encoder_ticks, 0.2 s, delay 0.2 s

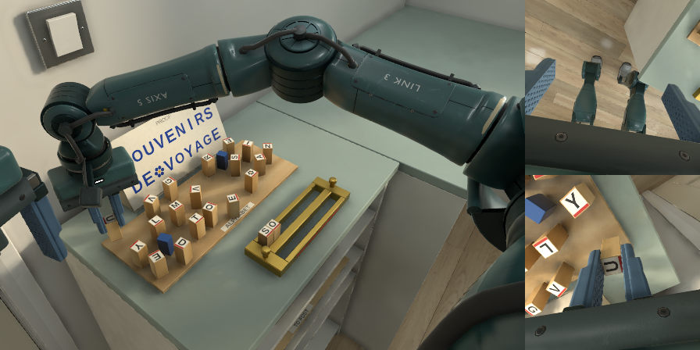R joints 98 13 -117 51 -67 77 66, 610 -141 76, 0 0 -100, 55 84 -1, 19. L joints 118 25 -97 85 115 -97 60, 471 94 283, 0 0 -100, 0 -100 0, 110. Torso joints 357. Base. Camera 226 162 558, 27 -70 -66, -92 -39 3
3167,2200,717,2626,1281,2920,2797,19,3388,2332,946,3013,3352,940,2731,110,357,0,0,2048

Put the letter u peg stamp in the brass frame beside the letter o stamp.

3221,2291,743,2775,1257,2942,2563,15,3389,2331,946,3013,3352,940,2731,110,357,0,0,2048
